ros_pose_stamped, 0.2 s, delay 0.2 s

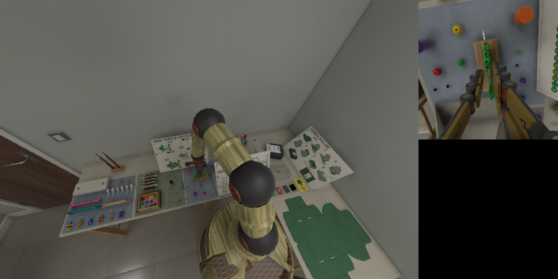R 500 81 95, 0 0 -100, 98 -21 0, 16. Base. Camera 50 168 1110, 58 -21 -79, -33 -94 0
pose: {position: {x: 0.4997, y: 0.0812, z: 0.0952}, orientation: {x: -0.776, y: -0.630, z: 0.000, w: 0.000}}
gripper: {position: 0.0160}
base: {forward: 0.0000, left: 0.0000, turn_left: 0.000}

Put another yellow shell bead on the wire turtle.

pose: {position: {x: 0.4892, y: 0.1058, z: 0.1246}, orientation: {x: -0.746, y: -0.666, z: 0.000, w: 0.000}}
base: {forward: 0.0002, left: 0.0001, turn_left: 0.000}
